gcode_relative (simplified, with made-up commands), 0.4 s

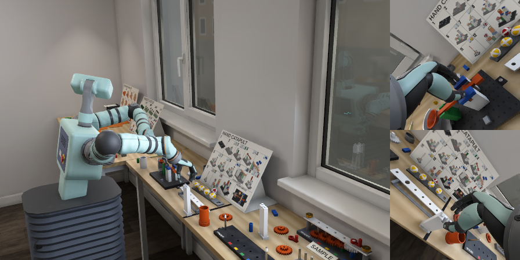R 408 -392 163, 0 0 -100, 100 -4 0, 31, tips 12 17 105, 18 61 105, 4 61 105. L 487 -41 110, 13 -3 -99, -99 2 -14, 24, tips 13 -21 104, 18 -58 105, 4 -58 105. Base. Camera -231 -1771 816, 43 86 -27, 89 -46 -3

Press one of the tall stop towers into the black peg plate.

T1 G91 G1 X-0.3 Y0.0 Z0.1 A0.0 B0.0 C0.0 S31.2
T2 G91 G1 X0.1 Y-0.2 Z7.7 A0.0 B0.0 C0.0 S25.4
T2 M100 (thumb) -0.1 -0.3 0.6
